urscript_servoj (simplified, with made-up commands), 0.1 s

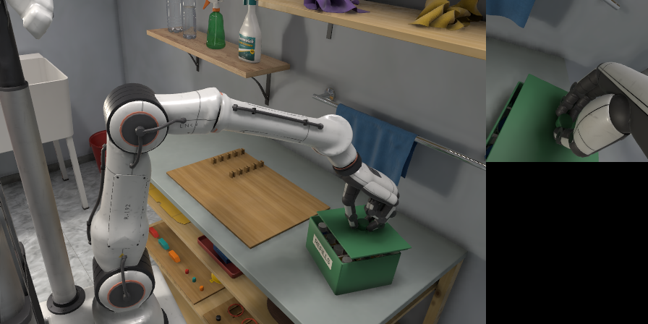R joints 8 3 105 -25 43 12, 647 -98 155, 0 1 -100, 92 -39 0, 17, tips 21 46 176, 34 84 178, 9 85 177, -14 61 79, -31 59 72. Torso joints 343. Base. Camera -40 -658 787, 44 75 -50, 88 -48 4
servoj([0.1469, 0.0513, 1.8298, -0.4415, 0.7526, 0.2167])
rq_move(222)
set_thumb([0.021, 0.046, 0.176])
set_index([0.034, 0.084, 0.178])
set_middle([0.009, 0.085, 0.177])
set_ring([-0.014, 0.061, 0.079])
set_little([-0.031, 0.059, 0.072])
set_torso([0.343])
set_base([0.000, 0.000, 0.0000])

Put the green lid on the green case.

servoj([0.1453, 0.0508, 1.8316, -0.4470, 0.7520, 0.2186])
rq_move(250)
set_thumb([0.025, 0.075, 0.166])
set_index([0.031, 0.068, 0.172])
set_middle([0.008, 0.073, 0.172])
set_little([-0.030, 0.059, 0.073])
